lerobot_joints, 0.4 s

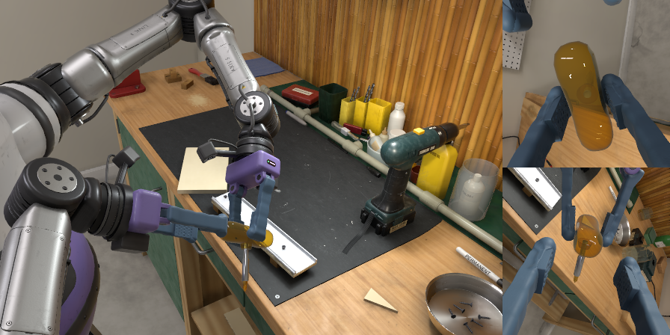R joints 85 15 -80 132 -143 83 29, 383 81 1102, 63 56 -54, 76 -29 59, 56. L joints -56 120 46 120 -17 27 -123, 434 130 1062, 14 -86 -48, -75 23 -62, 29. Torso joints 246. Camera 571 -353 1513, -22 81 -55, 97 26 0
{"right_j1.pos": 85.1, "right_j2.pos": 15.0, "right_j3.pos": -79.6, "right_j4.pos": 131.7, "right_j5.pos": -142.6, "right_j6.pos": 83.0, "right_j7.pos": 29.3, "right_grip.pos": 56, "left_j1.pos": -55.9, "left_j2.pos": 120.2, "left_j3.pos": 45.7, "left_j4.pos": 120.3, "left_j5.pos": -17.2, "left_j6.pos": 26.9, "left_j7.pos": -122.5, "left_grip.pos": 29, "t1.pos": 245.6}

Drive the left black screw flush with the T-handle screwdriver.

{"right_j1.pos": 84.3, "right_j2.pos": 13.5, "right_j3.pos": -81.0, "right_j4.pos": 126.3, "right_j5.pos": -142.9, "right_j6.pos": 79.6, "right_j7.pos": 26.5, "right_grip.pos": 56, "left_j1.pos": -55.9, "left_j2.pos": 120.2, "left_j3.pos": 45.7, "left_j4.pos": 120.3, "left_j5.pos": -17.2, "left_j6.pos": 26.9, "left_j7.pos": -122.5, "left_grip.pos": 1, "t1.pos": 245.7}
